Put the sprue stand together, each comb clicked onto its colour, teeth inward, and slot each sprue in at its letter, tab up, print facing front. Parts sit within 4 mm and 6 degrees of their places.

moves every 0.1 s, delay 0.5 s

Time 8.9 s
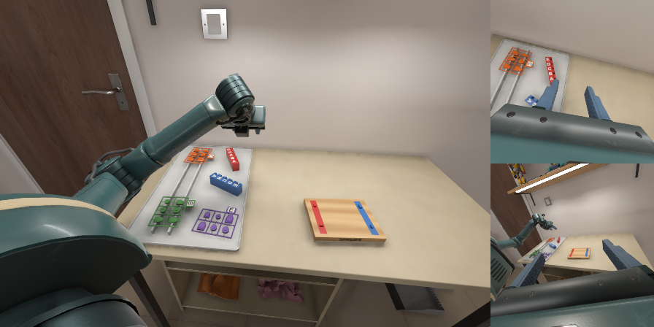C535 R597535237475507597597499525110e591604176 L502573394509569572599499488050e433570334 E535535

L492524513503493497500e503497502
L496513507501496498500e502498501
L498504503e501498501
L500502501500500500500
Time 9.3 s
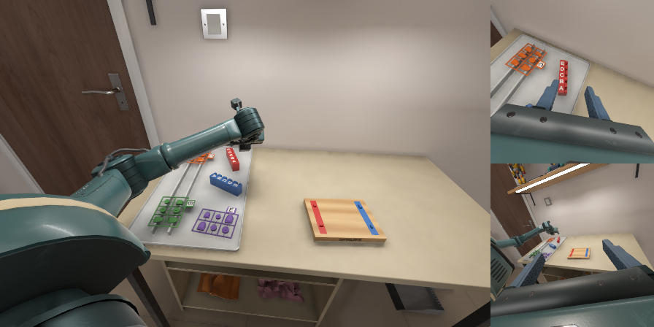C535 R597535237475507597597499525110e591604176 L495591408487565575599504514050e436569335 E535535

hold
hold
hold
L498502503
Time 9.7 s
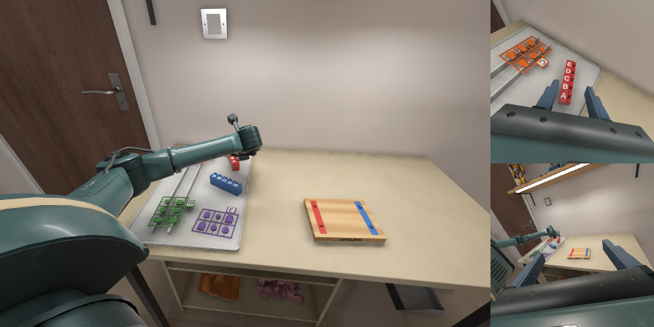C535 R597535237475507597597499525110e591604176 L492602414480562576597500526050e437568336 E535535

L495506508
L492511515
L491515520500500500494
L492519519e505500501
L494521515e506498502
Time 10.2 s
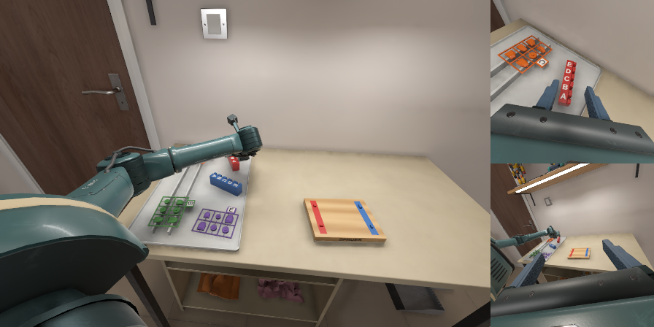C535 R597535237475507597597499525110e591604176 L492602415480562576597500526050e437568336 E535535

L496520511e506498502
L498517507e506501501
L499511504e504501501
L499507502e502502500
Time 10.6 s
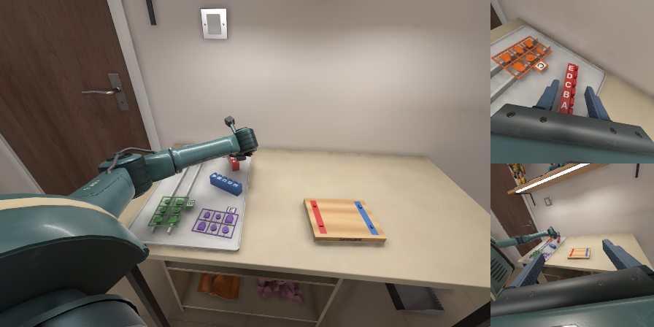C535 R597535237475507597597499525110e591604176 L488607421479562576597500526047e438569336 E535535

hold
hold
hold
L500500500500499500460
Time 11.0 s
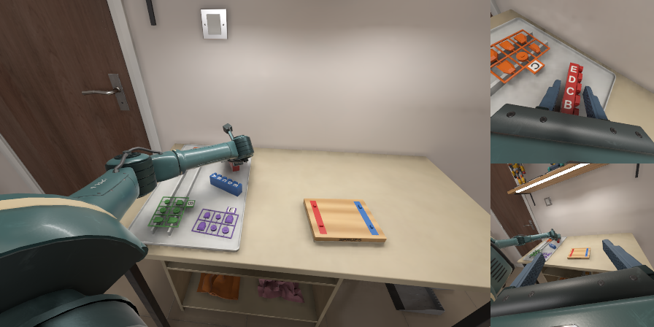C535 R597535237475507597597499525110e591604176 L486615426480562576597500526044e441569336 E535535

L500500500500499500460
L500500501500500500462
hold
L500500500
